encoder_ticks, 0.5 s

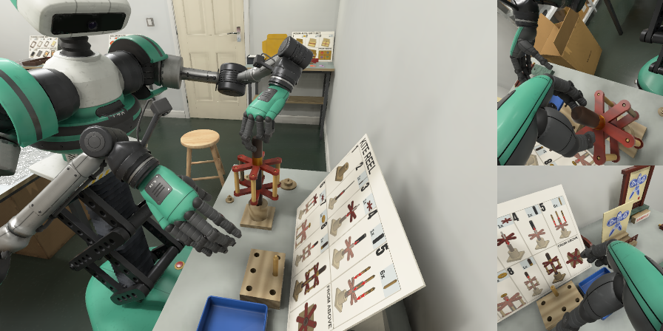R joints 28 43 -13 133 -154 85 -89, 526 -193 224, 41 51 -76, 77 -63 -1, 96, tips 15 -12 123, 21 106 124, 4 106 125, -13 107 122, -28 104 102. L joints 84 26 -55 75 105 -99 -63, 513 57 249, -1 0 -100, 42 91 0, 40, tips 15 -19 124, 24 -74 125, 6 -74 125, -10 -40 66, -21 -39 60. Torso joints 220. Base. Camera 722 -513 549, -33 79 -52, 93 37 -3
2364,2538,1897,3560,301,3012,1030,96,15,-12,123,21,106,124,4,106,125,-13,107,122,-28,104,102,3008,2341,1420,2905,3242,918,1334,40,15,-19,124,24,-74,125,6,-74,125,-10,-40,66,-21,-39,60,220,0,0,2048

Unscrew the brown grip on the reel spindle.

2363,2539,1897,3560,301,3012,1030,96,15,-12,123,21,106,124,4,106,125,-13,107,122,-28,104,102,3010,2339,1418,2910,3234,922,1339,28,15,-26,124,24,-66,125,6,-66,125,-11,-40,66,-21,-39,60,220,0,0,2048
